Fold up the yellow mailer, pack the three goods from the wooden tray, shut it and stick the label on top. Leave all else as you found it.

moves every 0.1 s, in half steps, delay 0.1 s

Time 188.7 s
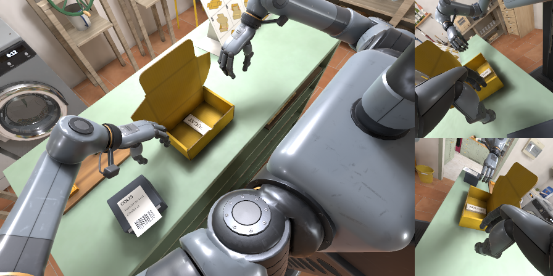C561 R515625387506599487411500454034t517521624i526572625m506572625r485572621e615609395 L450629314504600497432500427059t517491623i527416624m506415624r484415621e448561218

L412502451500500502500
L405506466502500504500t500502500r500498500
L401510482502500504500e482510522
L398512494504500504500e475516532
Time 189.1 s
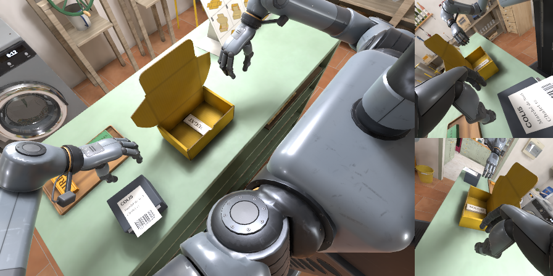C561 R515625387506599487411500454034t517521624i526572625m506572625r485572621e615609395 L430630303503600498432501427063t517493623i527413624m506414624r484413621e450561215

L398512498503500506500e472520537
L398514496503500506500
L398512496503500506500
L400514496503500506500
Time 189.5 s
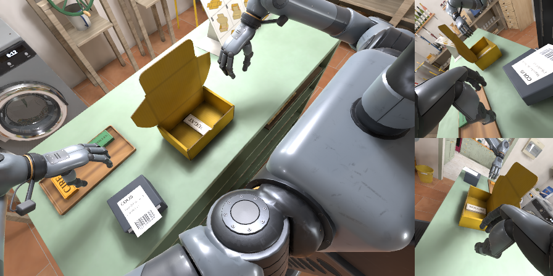C561 R515625387506599487411500454034t517521624i526572625m506572625r485572621e615608395 L407632302500600501432501427063t517493623i527413624m506413624r484413621e444565223

L400512498503500506500
L402512498503500506500
L414510497503498506500
L428510497501498506500
